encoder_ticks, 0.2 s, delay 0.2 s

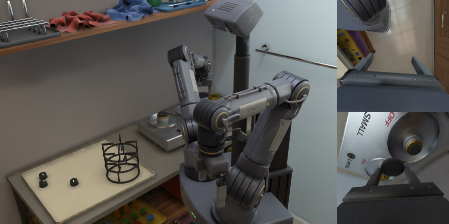R joints 97 23 -32 76 32 49 -19, -184 -719 982, -15 -31 -94, 89 -45 0, 66. L joints 38 -31 21 108 -8 94 -20, 217 305 1169, 0 0 -100, 0 100 0, 110. Torso joints 509. Base. Camera 531 1015 1781, -25 -86 -44, -95 30 -5
3153,2312,1682,2915,2417,2609,1836,66,2478,1701,2291,3279,1954,3119,1824,110,509,0,0,2048

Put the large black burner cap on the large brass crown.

3286,2489,1695,2642,2482,2720,1873,56,2479,1701,2290,3279,1953,3118,1824,110,509,0,0,2048
